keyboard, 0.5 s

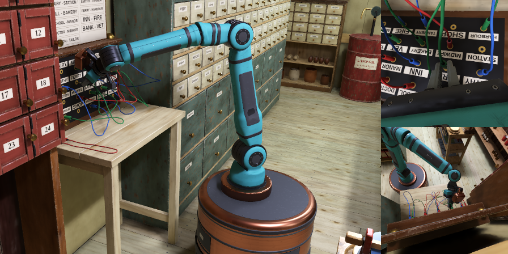R -434 471 1688, -61 60 52, -39 34 -86, 13. Camera 678, 1 36 93, 100 -4 0

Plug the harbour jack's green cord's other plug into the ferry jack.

> a24 r1 w10 x13
